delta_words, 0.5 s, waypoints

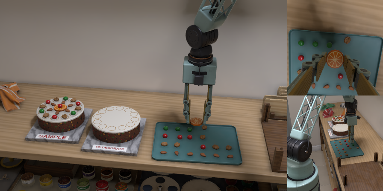R 206 792 1268, 1 100 0, 99 -1 -15, 50. Camera 883, 0 48 88, 100 0 0

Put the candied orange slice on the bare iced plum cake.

R left 198 up 37 away 11 cw 2 close 2
